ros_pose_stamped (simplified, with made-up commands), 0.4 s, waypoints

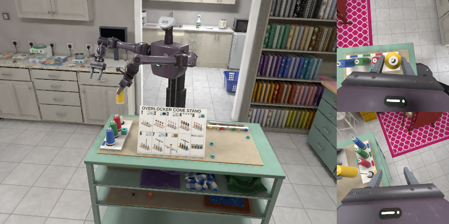R 607 -290 1159, 55 15 -82, 26 -97 0, 61. L 579 -66 1098, 18 -47 -87, -94 -35 0, 47. Base. Camera 1781 1126 1808, -75 -48 -46, -55 83 4
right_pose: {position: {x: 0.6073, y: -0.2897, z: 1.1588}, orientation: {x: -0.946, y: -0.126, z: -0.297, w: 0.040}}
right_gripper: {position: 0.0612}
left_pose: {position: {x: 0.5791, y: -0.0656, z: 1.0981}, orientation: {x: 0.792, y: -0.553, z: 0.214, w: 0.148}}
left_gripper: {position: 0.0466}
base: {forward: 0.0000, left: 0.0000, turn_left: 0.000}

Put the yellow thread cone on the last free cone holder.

right_pose: {position: {x: 0.6074, y: -0.2903, z: 1.1586}, orientation: {x: -0.946, y: -0.126, z: -0.297, w: 0.039}}
left_pose: {position: {x: 0.5793, y: -0.0669, z: 1.0884}, orientation: {x: 0.793, y: -0.552, z: 0.211, w: 0.147}}
left_gripper: {position: 0.0406}
